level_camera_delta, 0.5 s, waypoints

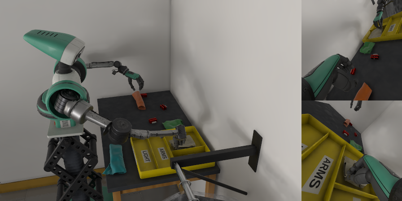R 127 1018 1365, 6 99 16, -4 -16 99, 0, tips 14 39 126, 22 51 126, 4 51 126, -12 47 122, -27 48 109. L -121 884 1864, 24 97 -10, -89 26 37, 34, tips 15 -22 124, 21 -71 125, 4 -72 125, -13 -72 122, -28 -74 109. Base. Camera 1069, -1 47 88, 100 3 0

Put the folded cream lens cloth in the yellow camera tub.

R503493491499500499500t502518494i498490496m500495498r500500500l500500500 L500500500500500500501t500501501i500500501m500500500r500501500l500501500 B500500500
